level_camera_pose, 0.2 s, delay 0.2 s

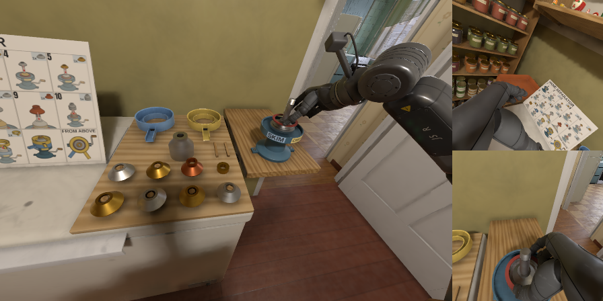R 204 192 412, -50 85 18, 32 -1 95, 37, tips 15 12 125, 15 83 125, 6 45 62, -10 42 56, -22 42 51. L -364 -93 -96, 6 46 88, 100 1 -8, 96, tips 15 12 123, 21 -106 124, 4 -106 125, -13 -107 122, -28 -104 102. Base. Head -20 24. Camera 330, 6 64 77, 100 -10 0
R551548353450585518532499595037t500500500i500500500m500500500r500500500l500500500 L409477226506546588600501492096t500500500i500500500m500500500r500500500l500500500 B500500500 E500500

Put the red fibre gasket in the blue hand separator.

R551551353449584517532500595021t501510499i501489499
